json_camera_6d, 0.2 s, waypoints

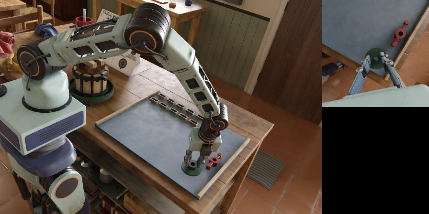R 122 207 1060, -17 64 75, 99 8 15, 35. Base. Camera 830, 15 -81 -56
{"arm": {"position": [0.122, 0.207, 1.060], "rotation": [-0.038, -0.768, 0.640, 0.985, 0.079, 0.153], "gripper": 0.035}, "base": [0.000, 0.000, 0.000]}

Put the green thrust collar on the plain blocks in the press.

{"arm": {"position": [0.096, 0.150, 1.075], "rotation": [-0.104, -0.772, 0.628, 0.977, 0.038, 0.209], "gripper": 0.000}, "base": [0.000, 0.000, 0.000]}
